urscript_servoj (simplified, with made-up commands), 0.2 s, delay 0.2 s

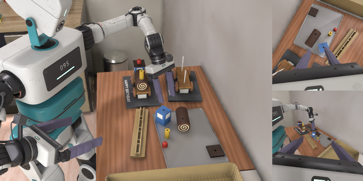R joints 28 50 15 112 -61 92 -35, 400 -222 319, 21 91 -35, 98 -21 4, 128. L joints 99 70 -93 121 -96 76 33, 458 276 126, 32 -11 -94, -34 -94 0, 61. Torso joints 372. Base. Camera 846 -671 929, -40 69 -60, 87 49 -2
right: servoj([0.4971, 0.8712, 0.2666, 1.9591, -1.0615, 1.6054, -0.6078])
right: rq_move(0)
left: servoj([1.7220, 1.2217, -1.6295, 2.1181, -1.6696, 1.3259, 0.5685])
left: rq_move(133)
set_torso([0.372])
set_base([0.000, 0.000, 0.0000])

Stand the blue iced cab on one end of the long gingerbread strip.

right: servoj([0.4960, 0.8707, 0.2678, 1.9593, -1.0611, 1.6055, -0.6082])
left: servoj([1.6792, 1.1193, -1.6453, 2.1513, -1.7715, 1.3139, 0.8156])
set_base([0.000, 0.000, -0.0002])
